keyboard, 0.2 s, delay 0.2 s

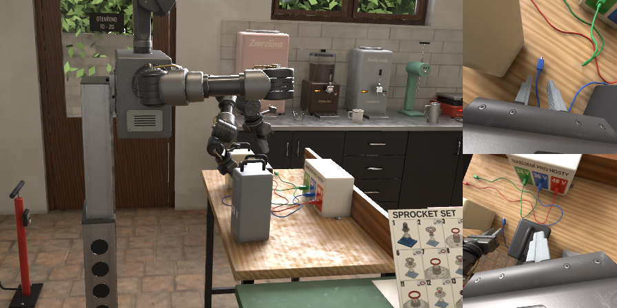R 148 475 1767, 37 87 32, 66 0 -75, 0. L 56 686 1988, 48 84 25, 46 0 -89, 30. Base. Camera 757, 1 27 96, 100 -4 0

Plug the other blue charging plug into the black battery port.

L> d14 f17 w8
